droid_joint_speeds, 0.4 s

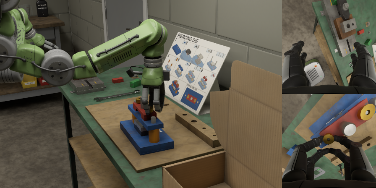R joints 9 -11 66 56 123 144 64, 500 -261 142, 0 0 -100, 64 77 0, 21, tips 18 -19 146, 18 18 146, -18 5 141, -18 -5 141. L joints 71 3 -7 135 149 138 -133, 287 521 166, 44 21 -87, 86 -38 34, 126, tips 18 74 147, 18 -74 147, -18 -74 147, -18 74 147. Torso joints 815. Base. Camera 14 -1324 616, 36 87 -34, 92 -40 -4

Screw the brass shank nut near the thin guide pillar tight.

[0.02, 0.02, -0.10, 0.13, -0.08, 0.10, 0.51, 0.95, 0.000, 0.000, 0.000, 0.000, 0.000, 0.000, 0.000, 0.000, 0.000, 0.000, 0.000, 0.000, 0.00, 0.00, 0.00, 0.00, 0.00, 0.00, 0.00, 0.00, 0.000, 0.000, 0.000, 0.000, 0.000, 0.000, 0.000, 0.000, 0.000, 0.000, 0.000, 0.000, 0.000, 0.000, 0.000, 0.000]
